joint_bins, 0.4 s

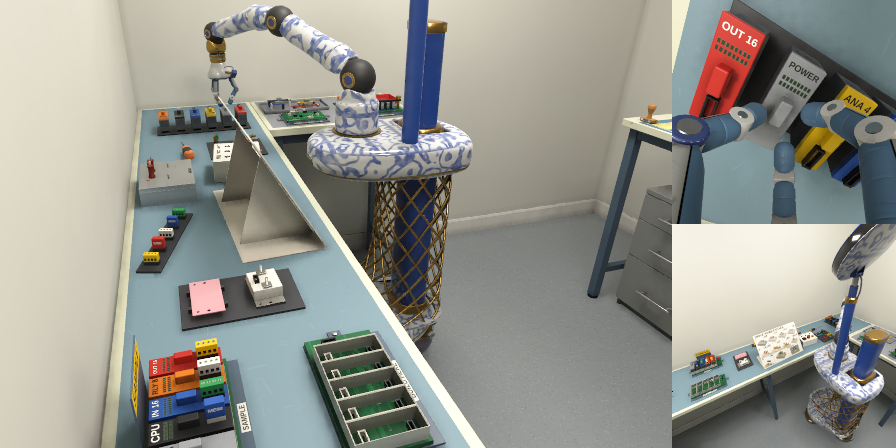R joints 52 58 0 48 -1 75 -52, 439 -491 100, -3 0 -100, 100 1 -3, 32, tips 0 -24 147, 21 12 147, -21 12 146. Torso joints 582. Base. Camera 588 1549 578, -25 -86 -45, -96 28 0

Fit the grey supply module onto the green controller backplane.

127 130 128 135 128 117 129 57 128 128 128 128 128 128 128 128 128 128 128 128 128
